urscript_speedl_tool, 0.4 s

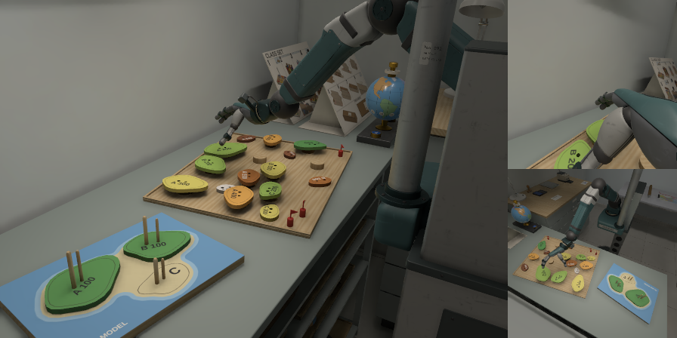R -85 411 1196, -71 71 4, -13 -19 97, 96, tips 15 -23 117, 21 116 118, 4 117 120. Base. Camera 541, 1 40 91, 100 -3 0

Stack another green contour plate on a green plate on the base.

speedl(in_tool([0.000, 0.000, 0.000, 0.00, 0.00, 0.00]), a=5)
rq_move(0)
set_thumb([0.000, 0.000, 0.000])
set_index([0.000, 0.000, 0.000])
set_middle([0.000, 0.000, 0.000])
set_base([0.249, 0.000, 0.008])
